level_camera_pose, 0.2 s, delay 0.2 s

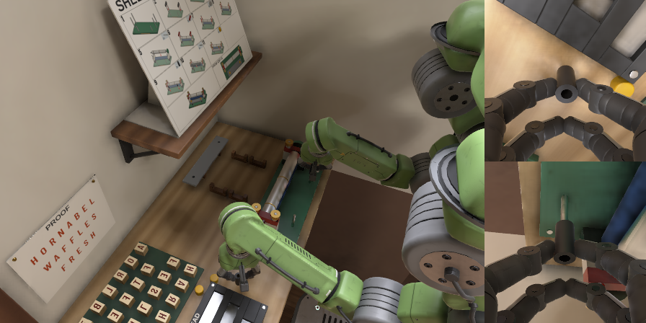R 244 759 761, 13 86 49, -97 1 24, 11, tips 19 -14 146, 18 14 145, -18 6 142, -18 -6 142. L 5 809 415, -2 99 14, -99 0 -12, 11, tips 18 14 146, 18 -13 146, -18 -6 143, -18 5 143. Base. Camera 1678, 1 71 71, 100 -2 0
R561690440513586549403501524011t500500500i500500500m500500500r500500500 L501702354498599514401500488011t500500500i500500500m500500500r500500500 B500500500

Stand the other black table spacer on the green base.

R561701440513586549403502524000t500506498i500491497m500496498r500505498 L501702354498599514401500488000t500487495i500518492m500511494r500490494
